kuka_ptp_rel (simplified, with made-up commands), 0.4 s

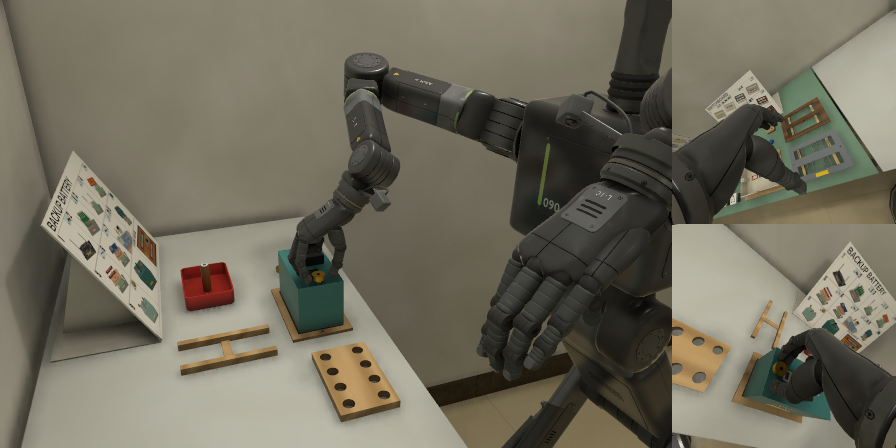R joints 114 59 -124 131 51 -71 94, 411 -242 124, -1 -1 -100, 98 -21 -1, 32, tips 16 24 124, 23 71 125, 7 70 125, -10 40 65, -21 39 59. L joints 88 62 -49 118 77 -102 48, 418 282 340, 0 0 -100, -100 0 0, 96, tips 15 12 123, 21 -106 124, 4 -106 125, -13 -107 122, -28 -104 102. Torso joints 354. Base. Camera 751 561 627, -38 -82 -42, -91 42 0

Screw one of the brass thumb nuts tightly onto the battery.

R: PTP_REL {A1 2.92, A2 8.51, A3 -2.84, A4 -5.96, A5 17.79, A6 23.83, A7 -51.31}
R: SET_ring({ring_x 0.0, ring_y 0.0, ring_z 1.0})
